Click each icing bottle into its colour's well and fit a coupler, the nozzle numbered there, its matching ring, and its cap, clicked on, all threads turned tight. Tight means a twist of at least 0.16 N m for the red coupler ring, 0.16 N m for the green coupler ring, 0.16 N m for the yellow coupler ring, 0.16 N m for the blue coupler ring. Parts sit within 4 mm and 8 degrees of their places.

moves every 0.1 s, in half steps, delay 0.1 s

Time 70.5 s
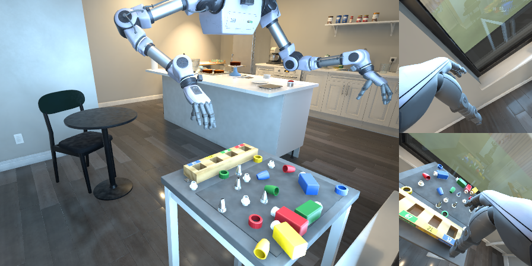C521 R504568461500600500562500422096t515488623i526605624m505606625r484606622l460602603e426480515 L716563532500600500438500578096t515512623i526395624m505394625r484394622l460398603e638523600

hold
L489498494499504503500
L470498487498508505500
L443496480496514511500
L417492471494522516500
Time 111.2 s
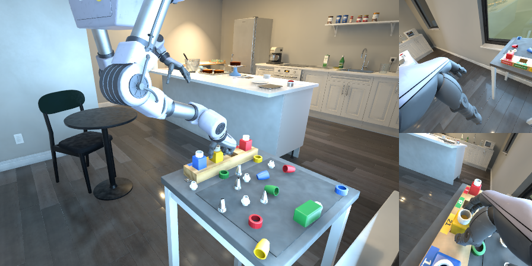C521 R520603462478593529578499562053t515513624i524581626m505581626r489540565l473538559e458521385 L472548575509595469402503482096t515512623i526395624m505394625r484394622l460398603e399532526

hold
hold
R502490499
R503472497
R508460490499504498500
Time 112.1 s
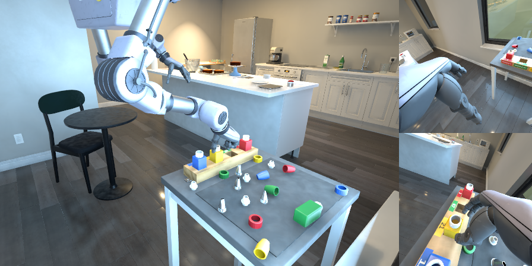C521 R525594456483595527584499554052t515513624i524580626m505581626r489540566l473538559e459516378 L472548575509595469402503482096t515512623i526395624m505394625r484394622l460398603e399532526

R565502429478544490500
R567506430474548490500
R569508430472552491500
R568508432468556492500
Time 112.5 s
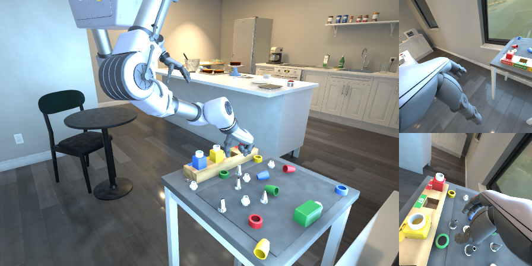C521 R540594441496599514597501525052t515513624i524580626m505581626r489540566l473538559e466516374 L472548575509595469402504482096t515512623i526395624m505394625r484394622l460398603e399532526

R570508431465558496500
R569508434467556500500
R572510431467558504500
R574510430467558508500
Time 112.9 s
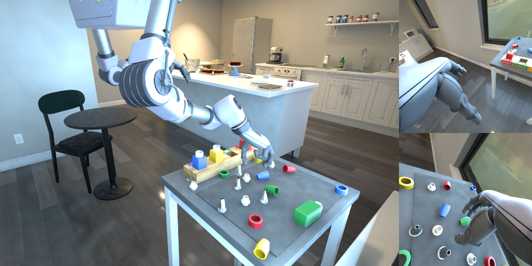C521 R554596426499600492599500485052t515513624i524580626m505581626r489540566l473538559e478522379 L472548575509595469402504482096t515512623i526395624m505394625r484394622l460398603e399532526

R573510432468556512500
R576510429469556514500
R577510426472556515500
R578510425475552518500
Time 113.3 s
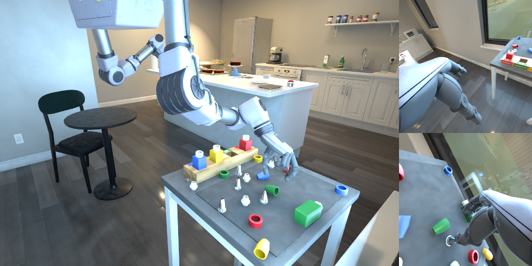C521 R569598410483595475584501446052t515513624i524580626m505581626r489540566l473538559e499525386 L472548575509595469402504482096t515512623i526395624m505394625r484394622l460398603e399532526

R575510427480546518500
R568510432483540516500
R559514441487532515500
R539520460492520510500
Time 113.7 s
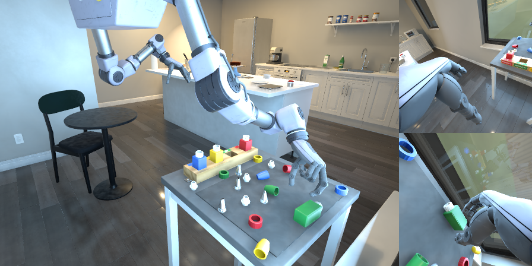C521 R583600395464589471563501422052t515513624i524580626m505581626r489540566l473538559e518524396 L472548575509595469402504482096t515512623i526395624m505394625r484394622l460398603e399532526

R520526480496512506500
R506524493
R501512497498502501500
hold
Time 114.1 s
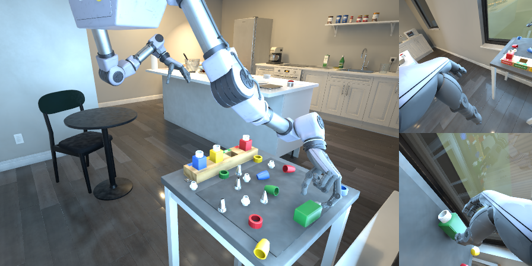C521 R587604391458586472557501418052t515513624i524580626m505581626r489540566l473538559e523525403 L472548575509595469402503482096t515512623i526395624m505394625r484394622l460398603e399532526

hold
hold
R500522500
R502542499
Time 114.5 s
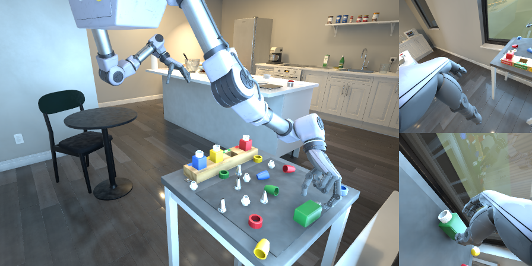C521 R587606391458586472557501418052t515513624i524580626m505581626r489540566l473538559e523525405 L472548574509595469402503482096t515512623i526395624m505394625r484394622l460398603e399532526

R501550502
R501542502
R498526501
hold
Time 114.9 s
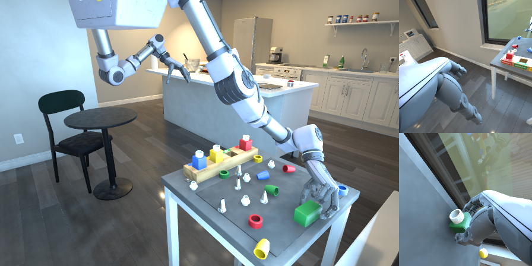C521 R587615391458586472557501418052t515513624i524580626m505581626r489540566l473538559e526526414 L472548575509595470402503482096t515512623i526395624m505394625r484394622l460398603e399532526

hold
hold
Rt500502500i500498500m500498500
Rt500505500i500495500m500495500
Rm500495500
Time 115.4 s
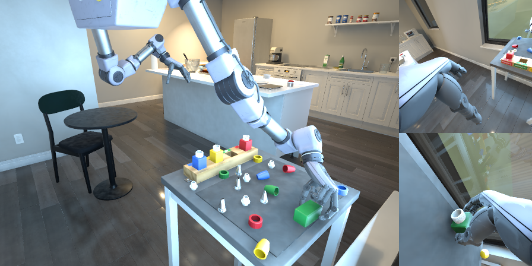C521 R587615391458586472557501418049t515515624i523578626m505579626r489540566l473538559e526526414 L472548575509595469402503482096t515512623i526395624m505394625r484394622l460398603e399532526

Rt500504500i499494500m500495500
Rt500504500i499494500m500494500
Rt500504500i499494500m500495500
Rt500499500i500499500m500494500
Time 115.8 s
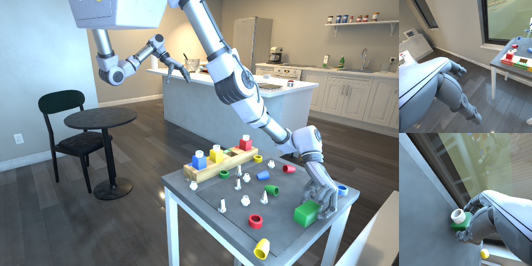C521 R587615391458586472557501418040t515518625i523572626m505573626r489540566l473538559e526526414 L472548575509595469402503482096t515512623i526395624m505394625r484394622l460398603e399532526

Rt500505499i500497499m500498499
Rt501514497i499493498m500495497r500500498l500500498
Rt502523495i499490498m500492497r500500497
R502496499t502523495i499490498m500491497l500500497
R503480501i499489497m500490497r500500497
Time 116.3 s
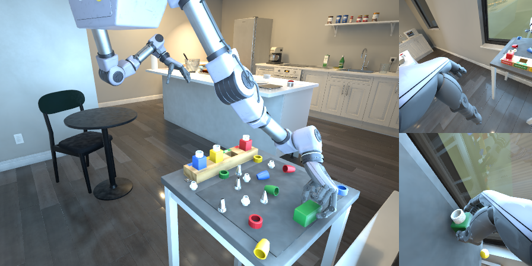C521 R587615391458586472557501418037t515520624i523572625m505572625r489540564l473538557e526526414 L472548575509595469402503482096t515512623i526395624m505394625r484394622l460398603e399532526

R501460502505498502500i499488497r500500497l500500498
R495436509516494511500l500500498
R490420517530488522500r500500497l500500498
R485418531539482529500
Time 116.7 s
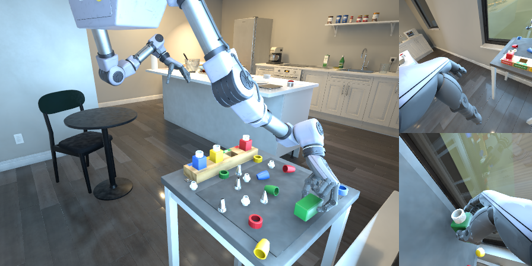C521 R586605393455586477559509420036t515520624i523571625m505571625r489540560l473538555e523523398 L472548575509595469402503482096t515512623i526395624m505394625r484394622l460398603e399532526

R478424543546476530500r500501497l500501498
R469442558551472530500
R462458567557470529500
R456474577562468527500r500501499l500501498
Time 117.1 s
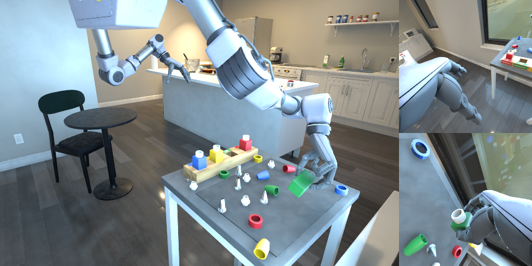C521 R580591403441580495566545440036t515520624i523571625m505571625r488541557l473539553e527508378 L472548575509595469402503482096t515512623i526395624m505394625r484394622l460398603e399532526

R454486578566466521500
R456496577567466514500
R456498577569468508500r500501499l500501500
R455500580571468503500
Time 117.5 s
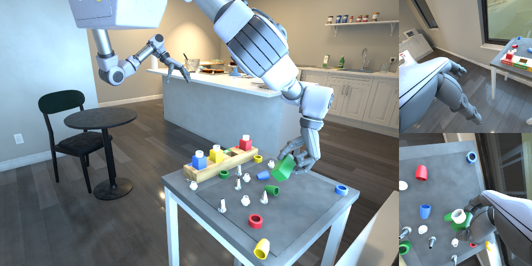C521 R570589420429570514568572486036t515520624i523571625m505572625r488542557l472539551e530497370 L472548575509595469402503482096t515512623i526395624m505394625r484394622l460398603e399532526

R456500579570470495500
R455500580568476489500
R452500579568480485500
R450500579563484480500
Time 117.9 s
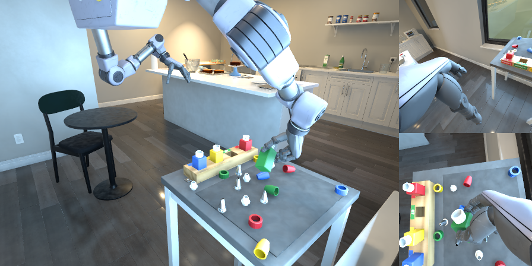C521 R560588437427561531569564535036t515520624i523571625m505572625r488543556l472540551e526497367 L472548575509595469402503482096t515512623i526395624m505394625r484394622l460398603e399532526

R451500581560488477500
R449502582555494475500
R450502584550500475500
R447502587546504475500
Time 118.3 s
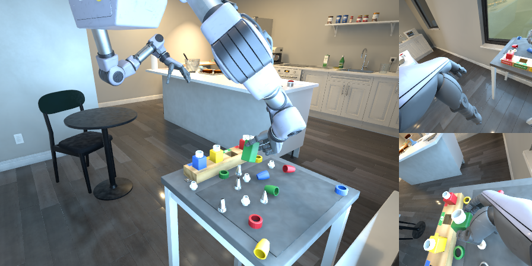C521 R549589455434556550573532561036t514520624i523571625m505572625r488543556l472540551e517507369 L472548575509595469402503482096t515512623i526395624m505394625r484394622l460398603e399532526

R447502587538506477500
R453504576527506481500
R463508558518504487500
R479514536512504492500
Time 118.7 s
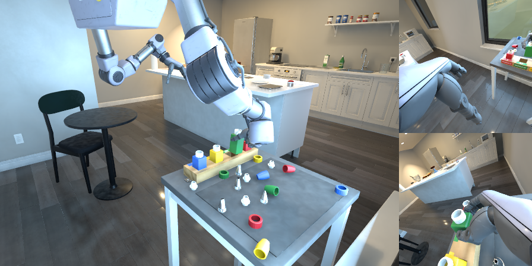C521 R539589472444551565578505563036t514520624i523571625m505572625r488543556l472540551e504518376 L472548575509595469402503482096t515512623i526395624m505394625r484394622l460398603e399532526

R490518517507502497500
hold
hold
R501500497
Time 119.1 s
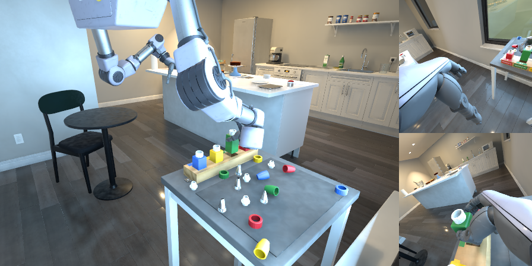C521 R537592476446550568578500562036t514520624i523571625m505572625r488543556l472540551e502520379 L472548575509595469402503482096t515512623i526395624m505394625r484394622l460398603e399532526

hold
R500502500
R499510503496500500500
R500518504
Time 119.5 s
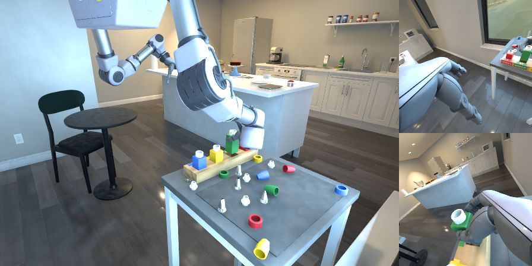C521 R537592476446550568578500562037t514520624i523571625m505572625r488543556l472540551e502521379 L472548575509595469402503482096t515512623i526395624m505394625r484394622l460398603e399532526

R500520504497498499500
R501520502
R503526501
R500532500
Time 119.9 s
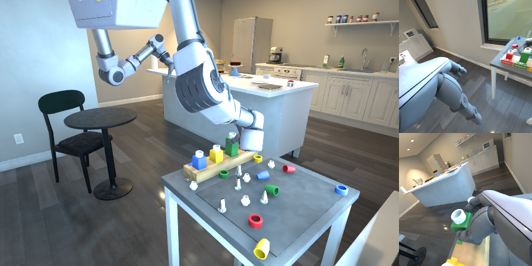C521 R537597476446551566578501563037t514520624i523571625m505572625r488543556l472540551e501523383 L472548575509595469402503482096t515512623i526395624m505394625r484394622l460398603e399532526

R500530500
R499526498t504522495
R500518500
R500514500498500501500
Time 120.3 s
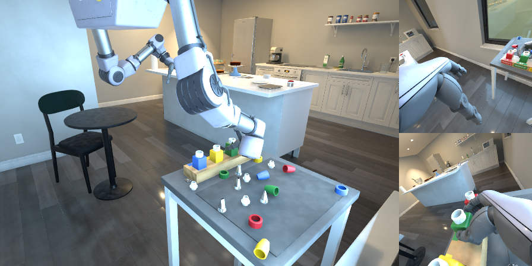C521 R537603477446551567578501563037t515520624i523571625m505572625r488543556l472540551e501525387 L472548575509595469402503482096t515512623i526395624m505394625r484394622l460398603e399532526

hold
hold
hold
R499502498
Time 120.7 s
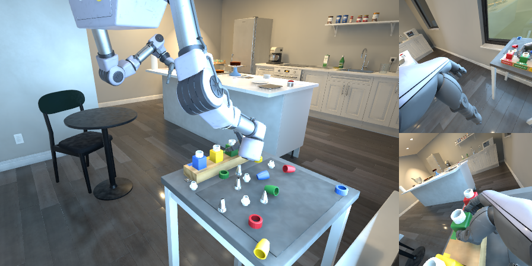C521 R537604477446551566578502563037t515520624i523571625m505572625r488543556l472540551e501526388 L472548575509595469402504482096t515512623i526395624m505394625r484394622l460398603e399532526

hold
Rt502517497i499491499m500492498
Rt501506499i500497499m500497499
Rt500499500i500501500m500501500
hold
Rt500499500m500501500
Ri500501500
Rt500497500i500503500m500503500
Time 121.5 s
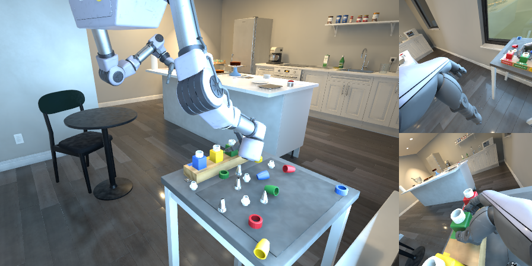C521 R537604476446552566578502563041t515518624i523574625m505574625r488543556l472540551e501526388 L472548575509595469402503482096t515512623i526395624m505394625r484394622l460398603e399532526

Rt500494500i501507500m500507500r500499503l500499502
Rt500496500r500498506l501498505
Ri500503500m500503500r500498508l501498506
Rl500499505
Rr500500504l500500503
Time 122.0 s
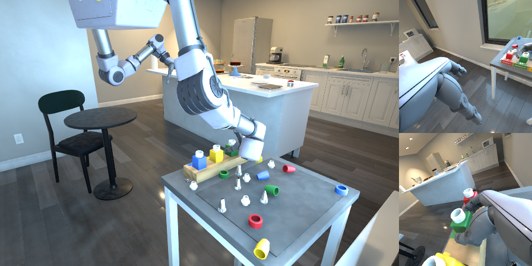C521 R537604476446552566578502563052t515513624i523580625m505580625r489540563l473538556e501526388 L472548575509595469402503482096t515512623i526395624m505394625r484394622l460398603e399532526

Rr500500502l500500502
Rr500500502
R502496499
R503488497
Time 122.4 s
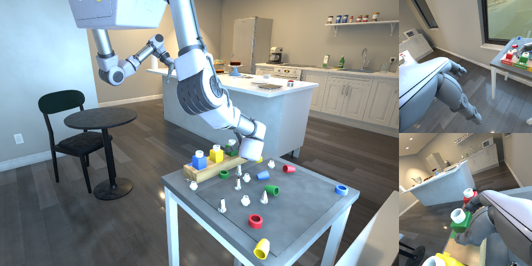C521 R537604476446551566578502563052t515513624i523579625m505580625r489540566l473538559e501526388 L472548575509595469402503482096t515512623i526395624m505394625r484394622l460398603e399532526

R507476490
R511462486
R513452485
R511456486
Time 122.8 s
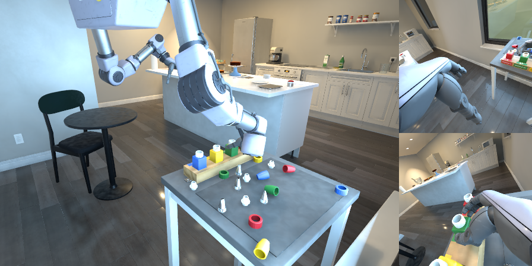C521 R539597474446552566578502563052t515513624i523579625m505580625r489540566l473538559e503521381 L472548575509595469402504482096t515512623i526395624m505394625r484394622l460398603e399532526

R507470490
R503484497
hold
hold
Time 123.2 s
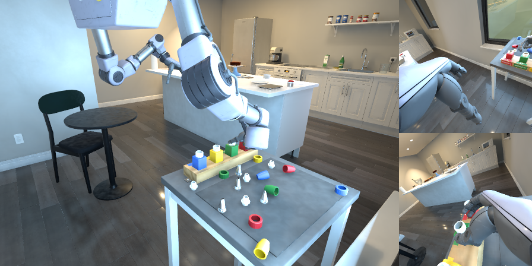C521 R540592473446552566578502563052t515513624i523579625m505580625r489540566l473538559e505519378 L472548575509595469402503482096t515512623i526395624m505394625r484394622l460398603e399532526

hold
R502488505495492494500t500502500i500498500m500498500
R507478510488484488500t500505500i500495500m500495500
R513472518481474482500m500495500
R515476524479468477500t500505500i500495500m500495500
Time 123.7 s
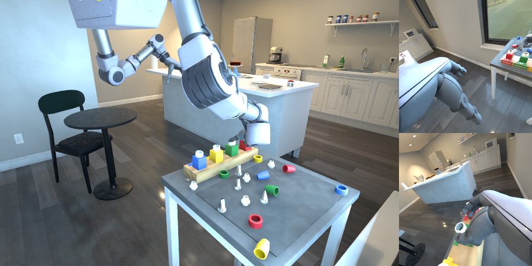C521 R541590474444558559573501568046t515516624i523576625m505577625r489540566l473538559e506518378 L472548575509595469402504482096t515512623i526395624m505394625r484394622l460398603e399532526

R517482528477466473500t500504500i500495500m500495500
R516490526478466470500t500504500i500495500m500495500
R516494526480466470500t500504500i500495500m500495500
R515494524482466469500t500504500i500495500m500495500
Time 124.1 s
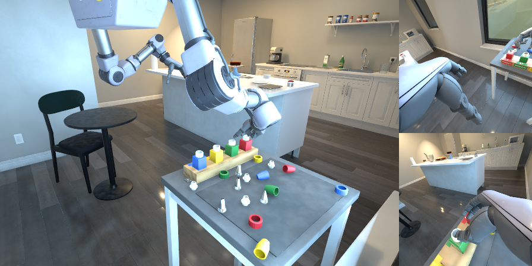C521 R544587478446577534554501584035t515521624i523570625m505571625r489540566l473538559e507523386 L472548575509595469402503482096t515512623i526395624m505394625r484394622l460398603e399532526

R513496525485466467500t500504500i500495500m500495500
R512496523486464465500t500505500i500495500m500495500
R511496524489464466500t500505500i500495500m500495500
R511498524492466467500t500505500i499495500m500495500
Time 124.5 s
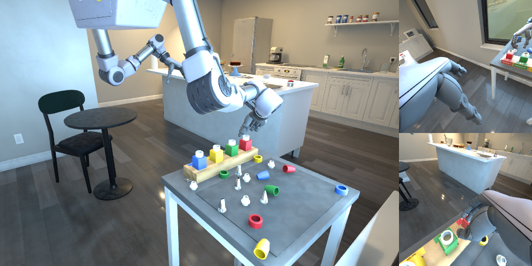C521 R548587482460591512531501595024t515526625i522564625m505564625r489540566l473538559e506528396 L472548575509595469402503482096t515512623i526395624m505394625r484394622l460398603e399532526

R511500524493466466500t499505500i499495500m500495500
R511500524495466465500t499505500i499494500m500495500
R513500525497466464500t500505500i499494500m500495500
R515502524499468468500t500505500i499494500m500495500
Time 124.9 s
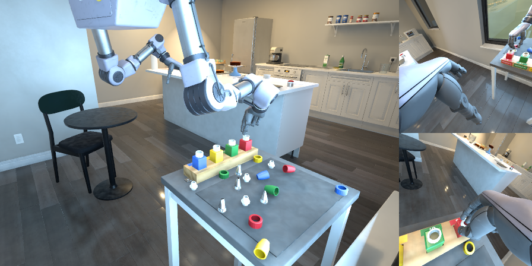C521 R551587487483599501507500600011t515532625i521558626m505558626r489540566l473538559e503532406 L472548575509595469402503482096t515512623i526395624m505394625r484394622l460398603e399532526

R511508519500476476500t500505500i499494500m500494500
R505512511502484484500t500505500m500494500
R502520504500492491500t500505500
R501524502t500506500
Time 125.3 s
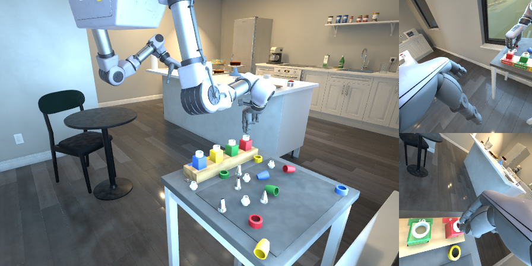C521 R554589490499600500490500600000t515538625i521552626m505551626r489540566l473538559e501534411 L472548575509595469402503482096t515512623i526395624m505394625r484394622l460398603e399532526

R499526498t500504499i500497499m500498499
R498526495t502514495i499492497m500494497r500500498l500500499
R494530492t503522490i499488495m500490494r500500497l500500497
R491536491t505535481i498481491m500485490
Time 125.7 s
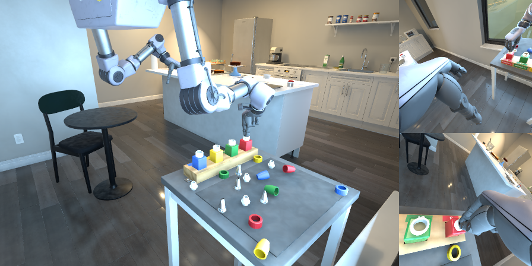C521 R554592490500600500490500600000t515540625i521551626m505548625r489540565l473538559e501534412 L472548575509595469402504482096t515512623i526395624m505394625r484394622l460398603e399532526

R490536493t506538477i498479489m500484489r500500497
R490530498r500500497l500500498
R494504505t505534479m500489492l500500498
R491476504i498477488r500500497l500500498
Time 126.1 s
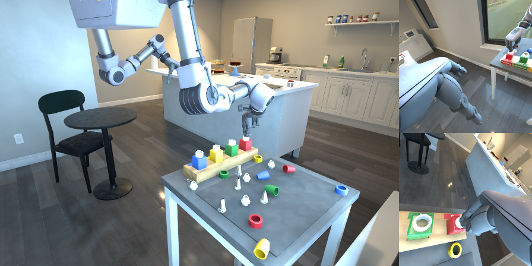C521 R554593489501600499490501600000t516546622i521552626m505542621r489540561l473538555e501534411 L472548574509595469402504482096t515512623i526395624m505394625r484394622l460398603e399532526

R464466483l500501498
R436476450m500490493r500501497l500501498
R415496433r500501497l500501498
R419506438l500501498
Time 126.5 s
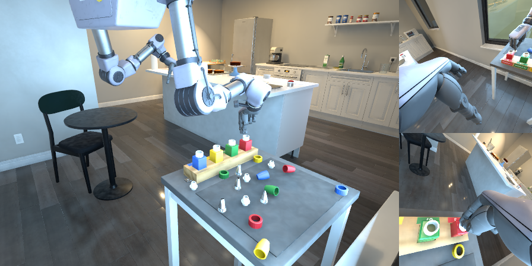C521 R545588483500600500490500600000t515546622i521552626m505542621r488541558l473539553e492532400 L472548575509595469402503482096t515512623i526395624m505394625r484394622l460398603e399532526

R451516463r500501498
R482524484r500501499l500501499
R497528497r500501499
R498528496t504526485i498481491m500494496r500501498l500501498
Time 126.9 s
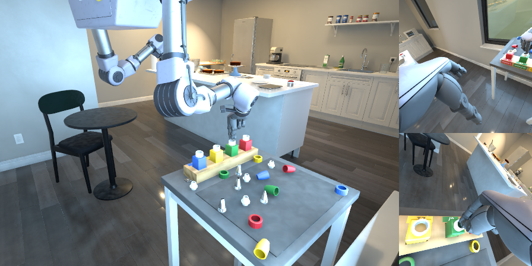C521 R536592476500600500490500600000t515546622i521552626m505542621r488542556l472540551e486531395 L472548575509595469402503482096t515512623i526395624m505394625r484394622l460398603e399532526

R497528493t502519490i499487494m500497498
R495534489t501511495i499492497m500501501r500501498l500501498
R495536489t500502498i500497499m500505503r500501498l500501498
R495532489t499497499i500501500m500507504r500501500l500501500
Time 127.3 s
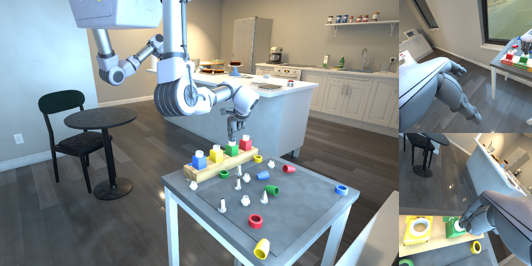C521 R536592477499600502490498600000t515544623i521550625m505542621r488543554l472541549e486530395 L472548575509595469402504482096t515512623i526395624m505394625r484394622l460398603e399532526

R497506493i500502501m500507504r500499503l500499503
R493478490t499499499m500507504r500499505l501498504
R466470474r500498505l501498504
R437476452m500506503l500499503
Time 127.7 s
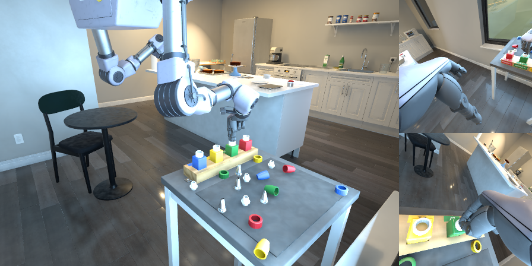C521 R535590475499600500490500600000t516543621i521554626m505544622r488542557l472540552e485529392 L472548575509595469402503482096t515512623i526395624m505394625r484394622l460398603e399533526

R417496437t498497500m500506503r500499502l500499502
R422508439
R450516461r500500501
R482522484t500506498i500495498m500498499r500500501l500500501
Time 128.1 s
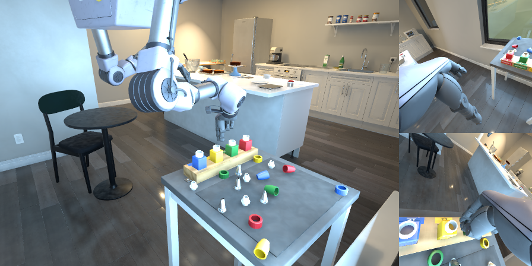C521 R519589463500600500490500600000t515540621i521552626m505550625r488541560l473539554e471522381 L472548575509595469402503482096t515512623i526395624m505394625r484394622l460398603e399532526

R499526498t502521491i499487494m500490494
R498528496t500491502i500501500m500502501r500499506l500499505
R496526495t500492502
R495532489i500505502m500504502
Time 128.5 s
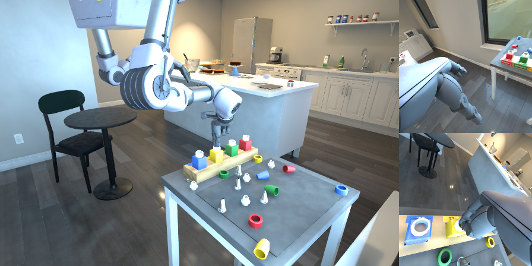C521 R518592463500600501491499600000t514540621i521548624m505548624r489540563l473538557e470522382 L472548575509595469402504482096t515512623i526395624m505394625r484394622l460398603e399532526

R494534487t500496501
R496530486m500504502
R498504490i500506502
R495476489t501499501i500505502m500503502
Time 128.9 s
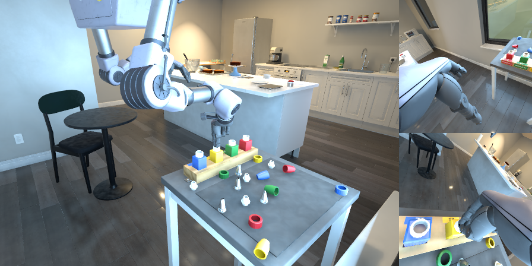C521 R518592463499600501491499600000t514534623i520547624m505548624r489540566l473538559e471522381 L472548575509595469402504482096t515512623i526395624m505394625r484394622l460398603e399532526

R466468474t501500500i500500499m500499500
R437474452t502516494i499489495m500490494r500500498l500500499
R417496437t504531485i499482491m500484489r500500497l500500497
R419508438t505534482i499483491m500484489r500500497
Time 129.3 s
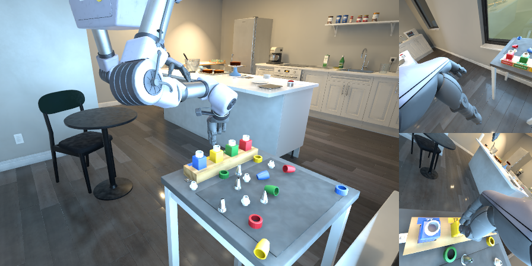C521 R510588455500600500490500600000t515538621i520547624m505546623r489540565l473538559e460514374 L472548575509595469402503482096t515512623i526395624m505394625r484394622l460398603e399532526

R450518461t505530484i499483491m500487492r500500497
R483522486t504521489i499486493m500491495r500500497l500500498
R499526498t502513494i499491496m500495497r500500497l500500498
R498528496t501506497i500495498m500499499r500500497l500500498
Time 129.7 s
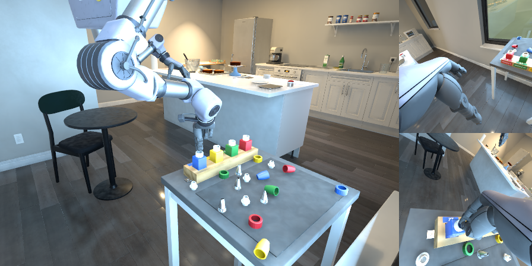C521 R501591449500600500490500600000t515542620i521548624m505544622r489540561l473538556e455510373 L472548575509595469402503482096t515512623i526395624m505394625r484394622l460398603e399532526

R496526495t500498501i500499500m500503502r500501497l500501498
R495528494t500499501m500502502l500501498
R493528494t502514494i499490495m500495497r500501498l500501498
R493524494t504527486i499483491m500488493r500501499
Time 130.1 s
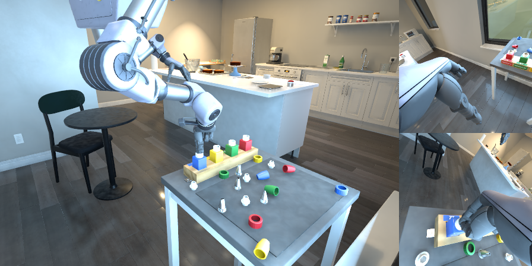C521 R501593448500600500491500600000t515541620i521549625m505545622r488541558l473539553e455510373 L472548575509595469402504482096t515512623i526395624m505394625r484394622l460398603e399532526

R495498498t505529485i499482490m500488492r500501499l500501499
R497472503t504526488i498481491m500487493r500501499l500501499
R498466505t504525487i499482491m500489493
R501480502t505526485i498481490m500488492l500501499
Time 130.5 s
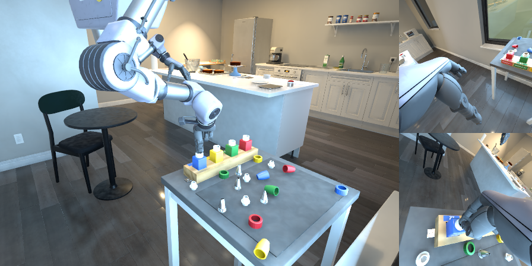C521 R501590449500600500491500600000t515544620i521549625m505544622r488542556l472540552e455509372 L472548575509595469402503482096t515512623i526395624m505394625r484394622l460398603e399532526

Rt505528484i498480489
Rt505528485
hold
hold
R520504495500502500500t505526485i499482490m500489492 L500500500
